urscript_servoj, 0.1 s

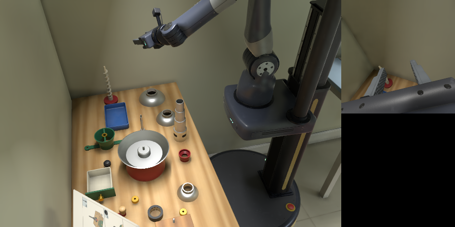R joints 3 16 110 -88 49 -70, 489 -193 362, 47 -78 -41, -82 -56 13, 56. Torso joints 524. Camera 533 939 942, -10 -74 -66, -99 15 -3
servoj([0.0590, 0.2785, 1.9282, -1.5419, 0.8506, -1.2217])
rq_move(126)
set_torso([0.524])

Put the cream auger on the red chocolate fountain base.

servoj([0.0763, 0.3089, 1.8866, -1.5258, 0.8259, -1.2486])
